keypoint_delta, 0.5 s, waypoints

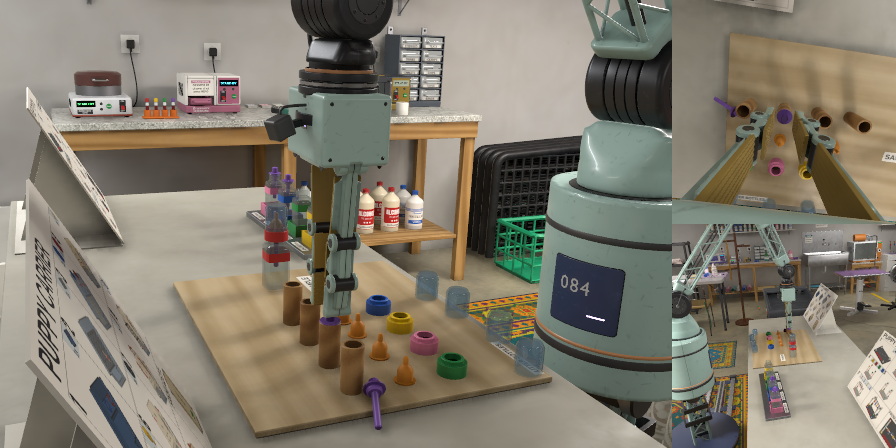R 3 310 827, -1 100 0, -38 0 93, 30. Base. Camera 418, 1 26 96, 100 -3 0

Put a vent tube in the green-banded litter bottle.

R500512501494499520510499480 B500499500
